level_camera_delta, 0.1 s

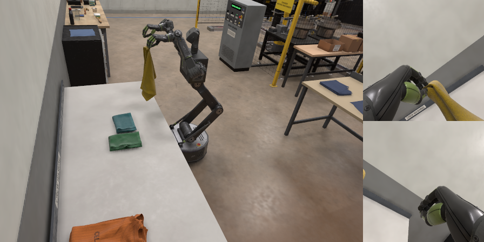R -249 617 2022, -62 77 -18, -74 -64 -20, 0, tips 13 43 121, 21 51 125, 4 51 125, -13 51 122, -27 53 109. L -187 620 1798, -62 77 -17, 74 64 20, 0, tips 14 -43 122, 22 -59 126, 4 -56 124, -12 -51 122, -28 -53 109. Base. Camera 2001, 5 58 81, 100 -8 0

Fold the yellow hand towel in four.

R500500500500500500500t500500500i500498499m499499500r500500500l500500500 L500500500500500500499t503484493i498515494m500505498r500499500 B500500500
